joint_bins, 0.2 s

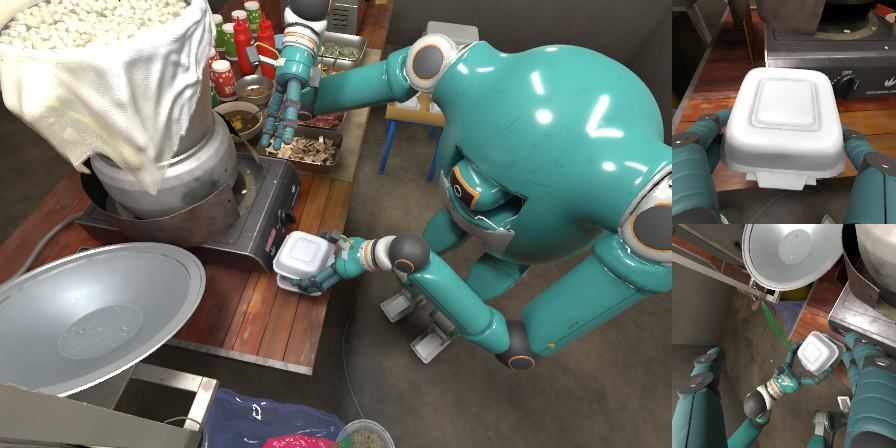R joints 59 52 27 136 84 -109 168, 447 -233 352, 59 49 -64, -11 -74 -67, 126, tips 0 -75 145, 12 74 146, -12 75 147. L joints 48 10 -38 118 -164 73 -81, 455 -126 93, 49 -63 -60, -79 -61 0, 105, tips 0 62 145, 12 -62 146, -12 -58 146. Torso joints 386. Camera 631 192 736, -35 -47 -81, -83 56 4

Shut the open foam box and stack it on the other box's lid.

127 128 129 128 128 128 128 255 128 128 128 128 128 128 128 128 128 130 134 122 127 128 123 135 182 128 128 128 128 128 128 128 128 128 128
